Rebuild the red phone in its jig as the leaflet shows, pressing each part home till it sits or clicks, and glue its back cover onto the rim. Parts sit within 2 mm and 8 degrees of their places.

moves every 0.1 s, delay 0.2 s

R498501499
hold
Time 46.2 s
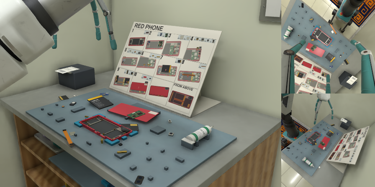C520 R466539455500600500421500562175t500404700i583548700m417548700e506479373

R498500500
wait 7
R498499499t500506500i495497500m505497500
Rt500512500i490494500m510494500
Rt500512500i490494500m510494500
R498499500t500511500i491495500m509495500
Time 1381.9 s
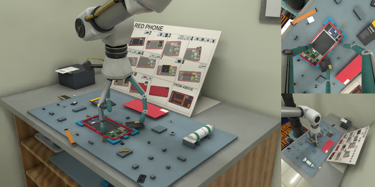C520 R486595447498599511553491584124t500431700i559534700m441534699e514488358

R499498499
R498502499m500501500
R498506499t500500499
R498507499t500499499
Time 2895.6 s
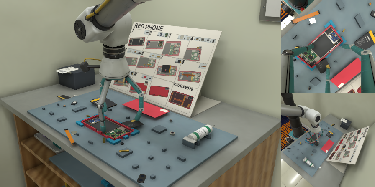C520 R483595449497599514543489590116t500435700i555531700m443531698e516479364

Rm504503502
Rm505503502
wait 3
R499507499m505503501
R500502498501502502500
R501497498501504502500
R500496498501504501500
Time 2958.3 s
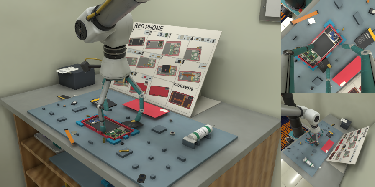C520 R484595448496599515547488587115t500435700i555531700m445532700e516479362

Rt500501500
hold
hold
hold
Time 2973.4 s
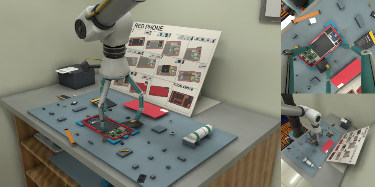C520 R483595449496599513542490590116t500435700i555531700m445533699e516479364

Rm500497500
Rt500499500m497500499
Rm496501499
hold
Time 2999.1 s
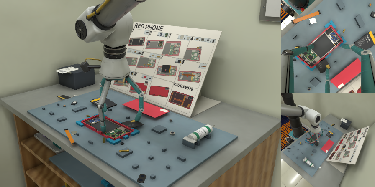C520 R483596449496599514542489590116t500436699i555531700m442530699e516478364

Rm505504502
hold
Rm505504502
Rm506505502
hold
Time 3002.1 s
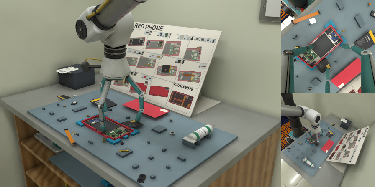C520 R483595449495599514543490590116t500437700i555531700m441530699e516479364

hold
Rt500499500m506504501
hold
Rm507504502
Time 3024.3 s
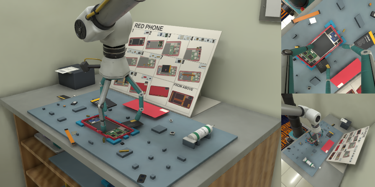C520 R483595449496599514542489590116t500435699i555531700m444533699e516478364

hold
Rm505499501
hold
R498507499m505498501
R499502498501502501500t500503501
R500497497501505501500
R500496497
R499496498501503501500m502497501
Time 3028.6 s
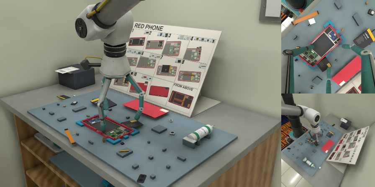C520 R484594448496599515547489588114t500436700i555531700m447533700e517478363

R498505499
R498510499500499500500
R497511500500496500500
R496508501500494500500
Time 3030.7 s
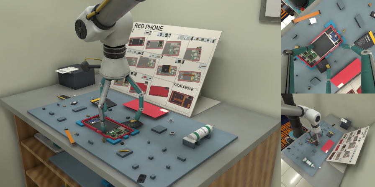C520 R483595449496599514542489590116t500435700i555531700m446535699e516478364

R498507499501500501500m503500501
R499502498501502501500m503499501
R500497497501505500500t500501500m502498501
R500496497m501497501
R499496498m499497501
Rm498498500
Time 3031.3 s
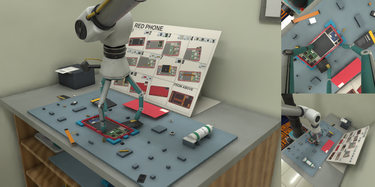C520 R484595448496599514544489589114t500436700i555531700m448535700e516478364

Rm497499499
hold
hold
R498505499500501500500
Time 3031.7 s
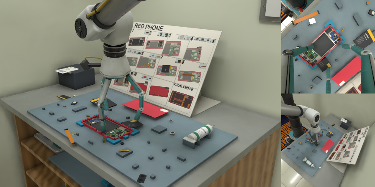C520 R484594448496599515546488588114t500436700i555531700m446532700e516478362

R498510499500500500500
R497511500500497501500
R496508502500494501500e499499510
hold
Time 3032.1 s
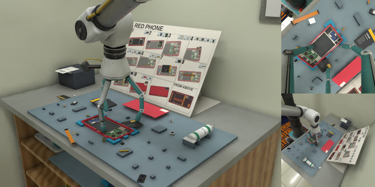C520 R484595448496599515546489588115t500436699i555531700m445532699e516479362

Rm502502501
R498507500500498501500
Rm504503501
hold
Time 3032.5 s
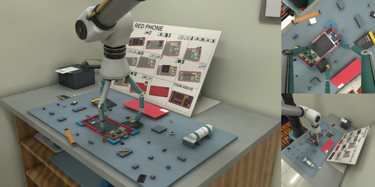C520 R483595449496599514542489590116t500435699i555531700m442530699e516478364

Rm505503502
Rm505503502
Rm505503502
hold
Rt500502501m505502502
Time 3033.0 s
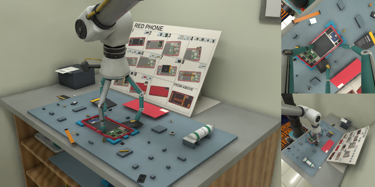C520 R483595449496599513542490590116t500435699i555531700m443532699e516477365

hold
Rm505501501
Rm505500501
hold
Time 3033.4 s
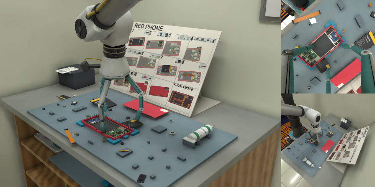C520 R483595449496599513542490590116t500435700i555531700m444534700e516477365

Rt500503500
Rm504499501
hold
R498507498501500501500m504498501
R499502498501502501500
R500497497501505501500
R500496497501505501500m503497501
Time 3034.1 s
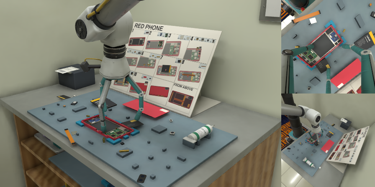C520 R483595449496599514542489590116t500436699i555531700m445534699e516478365

Rm501497500
Rt500499500m498499500
Rt500498500m497500499
R498500500m497501499
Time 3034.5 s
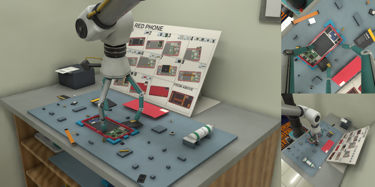C520 R484594448496599514546489588111t500438700i555531700m448532700e516477363

hold
R498502500
R498507500m499500500
R498510500500498500500
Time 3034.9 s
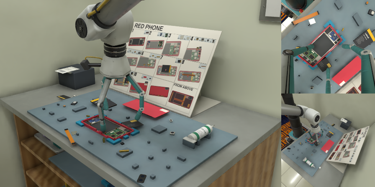C520 R484594448496599515547489588114t500436700i555531700m445532699e517477363

R497510501500495500500
R496507501500494501500
hold
R498507500m503502501
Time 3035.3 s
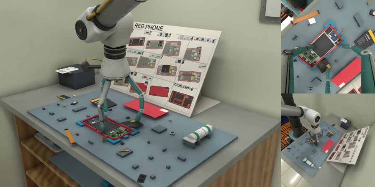C520 R483595448496599514544489589116t500436699i555531700m443531699e516478363

hold
Rt500501500m504503502
Rm505503502
hold
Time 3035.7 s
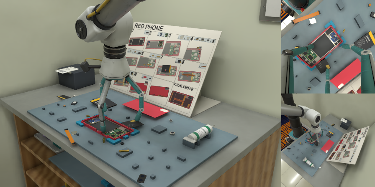C520 R483595449495599514542489590116t500435699i555531700m442531699e516478364

hold
Rm505501501
hold
hold
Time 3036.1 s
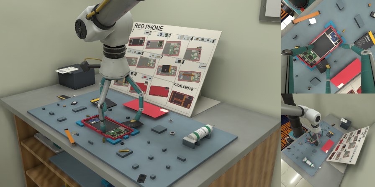C520 R483595449496599514543489590116t500435699i555531700m443533699e516478365

hold
Rm505501502
Rt500502501m505500502
hold
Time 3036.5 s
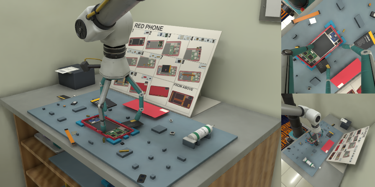C520 R483595449496599514542489590116t500435699i555531700m444533699e516478365

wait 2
Rm505500501
R499505498501500501500
R500499497501503501500
R500496497501505501500m505499501
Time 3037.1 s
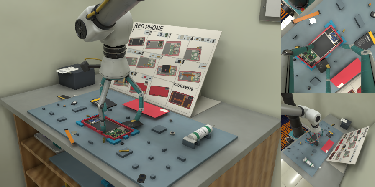C520 R483595449496599514542489590116t500436700i555531700m444533700e516478365

hold
R498497498501502500500t500499500m501498500
Rm497499499
Rm496500499
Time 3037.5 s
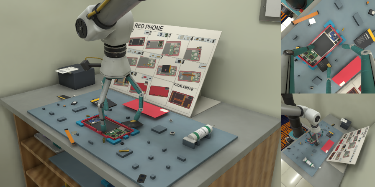C520 R484594448496599515547489588112t500437700i555531700m449532701e516478363

hold
R498501500
R498505500m499500500
R498510500500499500500
R498511501500496500500
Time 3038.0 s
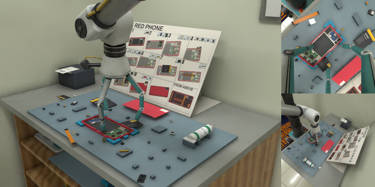C520 R484594448496599515547488588114t500436700i555531700m445532700e516478362

R497508502499494501500
hold
R498507501500497501500
R498507500m504504501
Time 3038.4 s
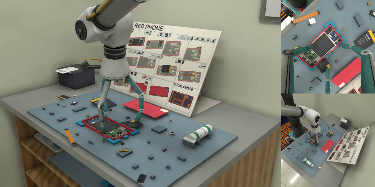C520 R483595448496599514544489589115t500436700i555531700m443530699e516478364

hold
Rm505505501
hold
Rm505504502
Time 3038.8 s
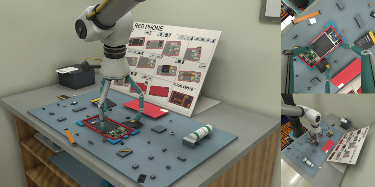C520 R483595449496599514543490590116t500436700i555531700m442530699e516478364

R498508499
Rt500501500
hold
hold
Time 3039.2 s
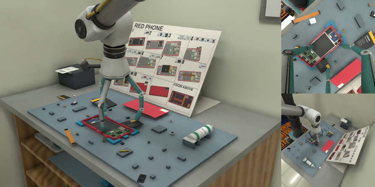C520 R483595449496599513543490590116t500435700i555531700m444532699e516478365

Rt500501500m504502501
hold
hold
Rm503501501
Rm503500502
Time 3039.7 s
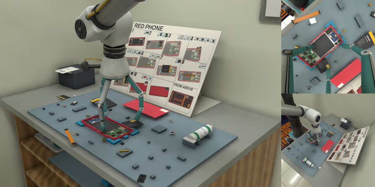C520 R483595449496599514542489590116t500435699i555531700m445534699e516478365

Rt500502501
R498507499m503499501
R499502498501502501500
R500497497501504501500m503498501e501497497
R500496497501505501500
Rm500497500
R498498498501501500500t500499500m498499500
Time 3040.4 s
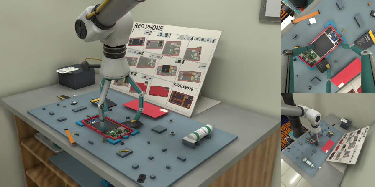C520 R483595449496599514544489589114t500436700i555531700m447535700e516478364

Rm497500499
hold
hold
R498506499
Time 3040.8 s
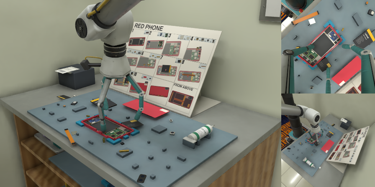C520 R484594448496599515546489588114t500436700i555531700m446532700e517477363

R498510499
R497511500499497500500
R496508502499494501500
hold
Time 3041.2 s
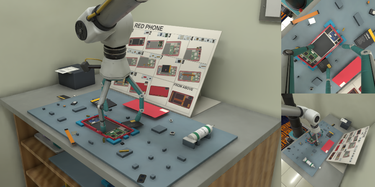C520 R484595448496599515546489588115t500436700i555531700m445532699e516478363

hold
Rm504503501
hold
Rm505504502
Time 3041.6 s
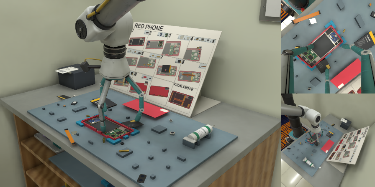C520 R483595449496599513542490590116t500436700i555531700m441530698e516478365

Rm506504502
Rm507505502
hold
Rm508505502
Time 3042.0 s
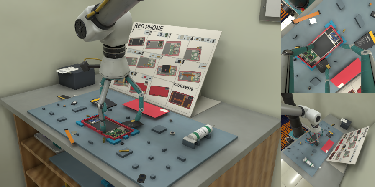C520 R483595449496599513543490590116t500436700i555531700m441530699e516478365

Rm508505502
hold
Rm507504501
hold
hold
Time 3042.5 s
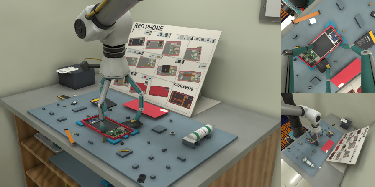C520 R483595449496599513543490590116t500436700i555531700m444533700e516478365

Rt500501500
Rm505501501
Rm504500501
R498507499m504499501
R499502498501502501500m503498501
R500497497501504501500
R500496497502504501500m502497501
R499496497501503500500m500496501
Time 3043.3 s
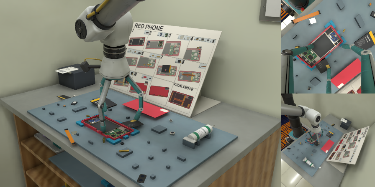C520 R483595449496599513543490590115t500435699i555531700m447535699e516478365

R498498498501501500500m498498500
Rm497500499
Rm497500499
hold
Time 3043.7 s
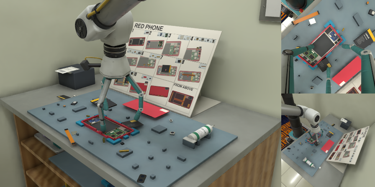C520 R484594448496599515546489588113t500436699i555531700m448532701e516478362

R499503500
R498507500
R498510500500499500500
R496509501499496501500
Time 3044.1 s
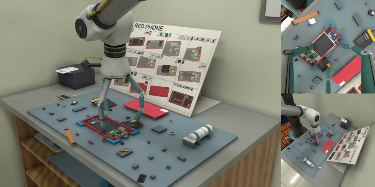C520 R484594448496599515546489588114t500436699i555531700m445532700e516478362

R496508501499494501500
Rm500501501e500497509
Rt500499500m502502501
Rm504504501
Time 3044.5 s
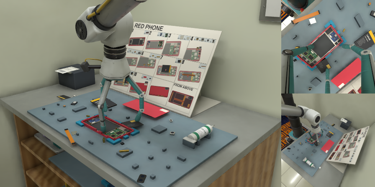C520 R483596449495599514543490590116t500436699i555531700m442530699e516478364

hold
Rm505505502
Rt500500501m506505502
hold
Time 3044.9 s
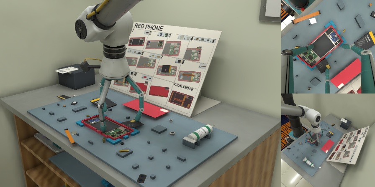C520 R483595449496599513542490590116t500436699i555531700m442530698e516477365

Rm506504502
hold
hold
hold
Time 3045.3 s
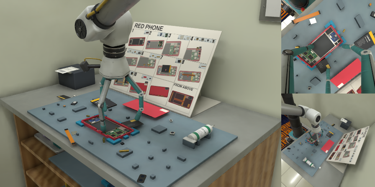C520 R483595449496599513542490590116t500436700i555531700m444533699e516477365

Rm505502501
Rm505501501
hold
Rm504500501
hold
Rm504499501
R499505498501501501500
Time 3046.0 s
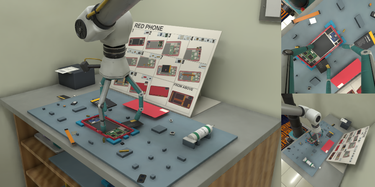C520 R483595449496599513542490590116t500435700i555531700m445534699e516477365

R500499497501504501500m503498501
R500496497502505501500
R500496497t500501500m501496501
hold
Rm498499500
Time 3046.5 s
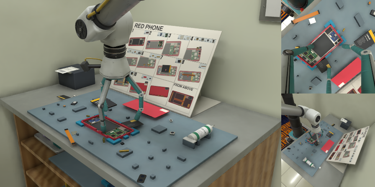C520 R484595448496599514545489589114t500436700i555531700m448534700e516477364

Rt500499500m497501499
hold
hold
R498505499
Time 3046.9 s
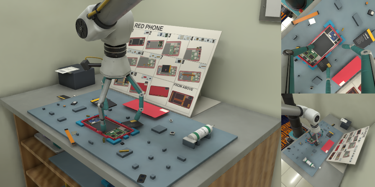C520 R484594448496599515546488588114t500436700i555531700m446532700e517477362

R498509500
R497511501499497500500
R496508501499494500500
R496508501t500501500
hold
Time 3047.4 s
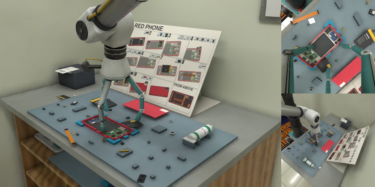C520 R484595448496599515546489588115t500435700i555531700m444532699e516478363

Rm504502501
hold
Rm505502502
hold
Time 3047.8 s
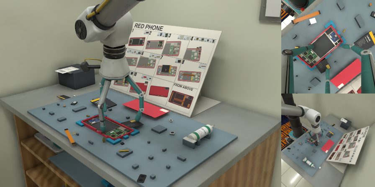C520 R483596449496599513542489590117t500435699i555531700m442531698e516478365

Rm505501502
Rm505501502
Rm506501502
Rt500502501
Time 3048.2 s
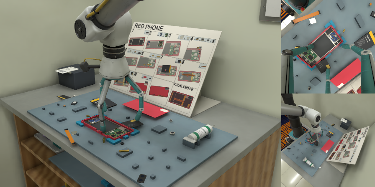C520 R483595449496599513543489590117t500435699i555531700m443532699e516478365

hold
hold
Rm506500501
Rt500502500
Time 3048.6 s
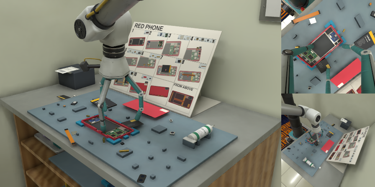C520 R483595449497599513543489590116t500435700i555531700m444532700e516478365

hold
R498508499
hold
R498507499m506500501
R499502498501502502500
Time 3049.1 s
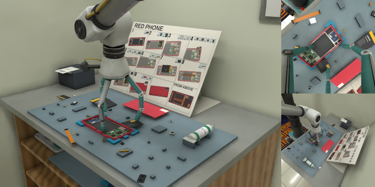C520 R483595449497599513543489590116t500436699i555531700m444532699e516478365

R500497497501504501500m506500501
R500496498501504501500
hold
Rt500499500m498499500
R498499499m496499499
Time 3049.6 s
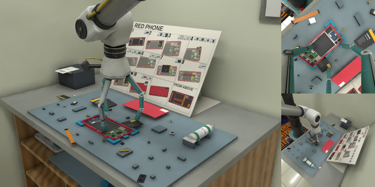C520 R484595448496599514546489588112t500437700i555531700m449533700e516478364

Rt500499500m495500499
Rt500499500
hold
R498501500
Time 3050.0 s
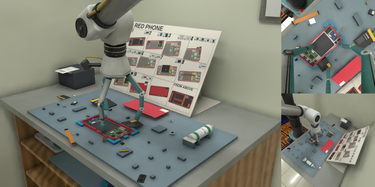C520 R484594448496599514546489588114t500437700i555531700m446532700e517477363

R498505500
R498510500
R497511500500497500500
R496508501500495501500
R496507501500495501500
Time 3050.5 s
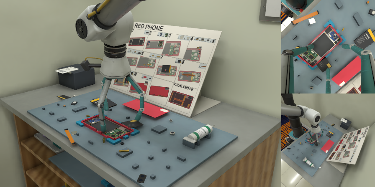C520 R484595448496599514546489588115t500436700i555531700m445532699e516478363

Rm502501501
Rm504502501
Rm505503502
hold
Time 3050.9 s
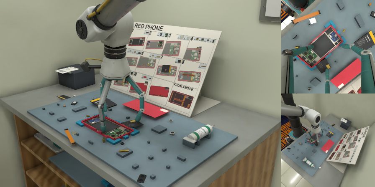C520 R483596449495599513543490590116t500436699i555531700m441530698e516478365

Rm506503502
Rm507504502
hold
Rm508504502
